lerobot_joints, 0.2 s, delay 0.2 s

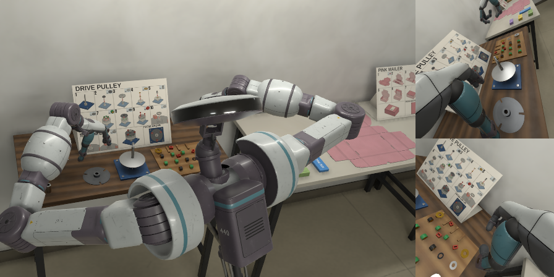R joints 122 89 -95 121 71 -54 35, 627 -443 166, 1 5 -100, 100 7 1, 24, tips 24 27 133, 25 88 135, 9 54 93. L joints 83 35 -46 102 78 -78 -22, 722 54 127, 1 -2 -100, -28 96 -2, 119, tips 21 14 152, 30 -130 153, 6 -130 155. Torso joints 420. Camera -622 759 1326, 58 -57 -59, -62 -77 13
{"right_j1.pos": 121.7, "right_j2.pos": 89.2, "right_j3.pos": -95.2, "right_j4.pos": 121.3, "right_j5.pos": 71.0, "right_j6.pos": -54.1, "right_j7.pos": 35.0, "right_grip.pos": 20, "right_thumb_x.pos": 23.9, "right_thumb_y.pos": 27.4, "right_thumb_z.pos": 133.2, "right_index_x.pos": 24.9, "right_index_y.pos": 88.3, "right_index_z.pos": 135.1, "right_middle_x.pos": 8.6, "right_middle_y.pos": 54.4, "right_middle_z.pos": 92.9, "left_j1.pos": 82.6, "left_j2.pos": 35.4, "left_j3.pos": -46.4, "left_j4.pos": 102.1, "left_j5.pos": 78.2, "left_j6.pos": -78.4, "left_j7.pos": -22.2, "left_grip.pos": 100, "left_thumb_x.pos": 21.3, "left_thumb_y.pos": 14.2, "left_thumb_z.pos": 151.7, "left_index_x.pos": 30.5, "left_index_y.pos": -130.1, "left_index_z.pos": 153.5, "left_middle_x.pos": 5.8, "left_middle_y.pos": -130.3, "left_middle_z.pos": 154.6, "t1.pos": 420.1}

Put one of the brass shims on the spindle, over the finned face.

{"right_j1.pos": 115.6, "right_j2.pos": 88.2, "right_j3.pos": -100.0, "right_j4.pos": 119.5, "right_j5.pos": 63.5, "right_j6.pos": -44.5, "right_j7.pos": 38.4, "right_grip.pos": 20, "right_thumb_x.pos": 24.0, "right_thumb_y.pos": 27.4, "right_thumb_z.pos": 133.2, "right_index_x.pos": 24.9, "right_index_y.pos": 88.3, "right_index_z.pos": 135.5, "right_middle_x.pos": 8.7, "right_middle_y.pos": 54.4, "right_middle_z.pos": 92.8, "left_j1.pos": 85.1, "left_j2.pos": 40.9, "left_j3.pos": -43.0, "left_j4.pos": 93.4, "left_j5.pos": 87.1, "left_j6.pos": -82.9, "left_j7.pos": -35.7, "left_grip.pos": 100, "left_thumb_x.pos": 21.4, "left_thumb_y.pos": 13.5, "left_thumb_z.pos": 152.2, "left_index_x.pos": 30.4, "left_index_y.pos": -130.0, "left_index_z.pos": 153.5, "left_middle_x.pos": 5.9, "left_middle_y.pos": -130.2, "left_middle_z.pos": 154.6, "t1.pos": 420.5}
